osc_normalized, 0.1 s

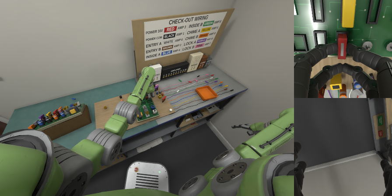R 317 -543 126, 0 0 -100, 98 20 0, 126, tips 18 -74 147, 18 74 147, -18 74 147, -18 -74 147. L 645 28 57, 5 -6 -100, 91 41 2, 6, tips 18 9 145, 18 -13 145, -18 -5 143, -18 5 143. Base. Camera 103 5 714, 62 6 -78, 9 -100 0

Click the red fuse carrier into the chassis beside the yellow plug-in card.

[0.007, 0.000, -0.003, 0.000, 0.000, 0.000, -1.00, 0.000, 0.000, 0.000, 0.000, 0.000, 0.000, 0.000, 0.000, 0.000, 0.000, 0.000, 0.000, -0.007, 0.000, -0.010, 0.000, 0.000, 0.000, 1.00, 0.000, 0.081, 0.044, 0.000, -0.119, 0.069, 0.000, -0.094, 0.063, 0.000, 0.094, 0.063, 0.000, 0.000, 0.000]
